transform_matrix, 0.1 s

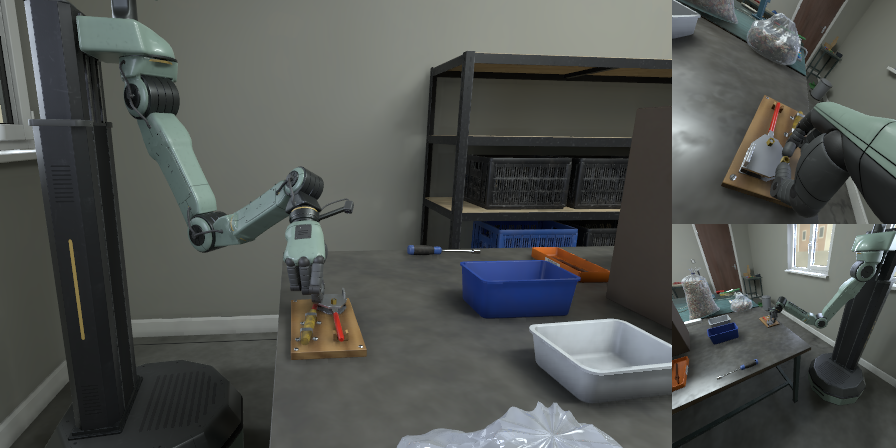R 458 -502 29, 10 -10 -99, -28 -96 7, 3, tips 22 40 128, 24 71 130, 8 54 75, -13 52 67. Base. Camera 316 -1266 361, 22 95 -22, 97 -22 1
matrix: 0.954 -0.282 0.097 0.458 -0.272 -0.957 -0.101 -0.502 0.121 0.070 -0.990 0.029; gripper: 0.003; thumb: 0.022 0.040 0.128; index: 0.024 0.071 0.130; middle: 0.008 0.054 0.075; ring: -0.013 0.052 0.067
base: 0.000 0.000 0.000

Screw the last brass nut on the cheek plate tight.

matrix: 0.994 0.043 0.100 0.457 0.054 -0.993 -0.109 -0.504 0.094 0.113 -0.989 0.029; gripper: 0.006; thumb: 0.022 0.038 0.128; index: 0.024 0.072 0.130; ring: -0.013 0.051 0.067
